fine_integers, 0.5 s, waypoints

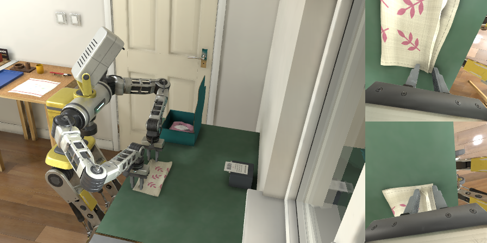R 337 -134 20, 0 0 -100, -100 0 0, 32. L 343 96 19, 0 0 -100, -100 0 0, 32. Base. Camera 783 -1314 1124, -17 84 -51, 97 23 5
33703,-13368,2017,-22222,22193,8,3177,34329,9586,1943,-22196,22181,25,3192,0,0,0

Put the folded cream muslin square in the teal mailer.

32408,-13314,3083,-22291,22168,59,3177,33071,9643,3131,-22284,22269,15,3192,-1,-4,2
